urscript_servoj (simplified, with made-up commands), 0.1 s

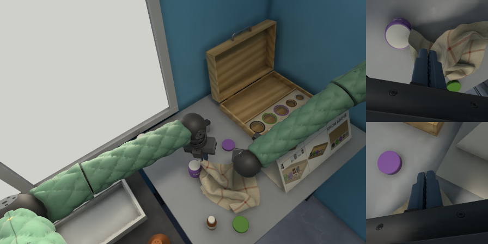R joints 70 30 -121 113 26 -92 137, 619 -131 99, 52 -38 -76, -56 -83 3, 2. L joints 58 37 -89 107 63 -73 40, 640 49 143, -2 -15 -99, -52 -84 14, 2. Torso joints 925. Base. Camera 198 187 955, 61 -11 -78, -30 -95 -10
right: servoj([1.2304, 0.5188, -2.1132, 1.9654, 0.4523, -1.6097, 2.3885])
right: rq_move(250)
left: servoj([1.0084, 0.6434, -1.5449, 1.8702, 1.1073, -1.2705, 0.7027])
left: rq_move(250)
set_torso([0.925])
set_base([0.000, 0.000, 0.0000])

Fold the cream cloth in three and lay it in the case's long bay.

right: servoj([1.2822, 0.5312, -2.0911, 2.0358, 0.5203, -1.6470, 2.3502])
left: servoj([1.0072, 0.6958, -1.5209, 1.9643, 1.0918, -1.3122, 0.8750])
left: rq_move(255)
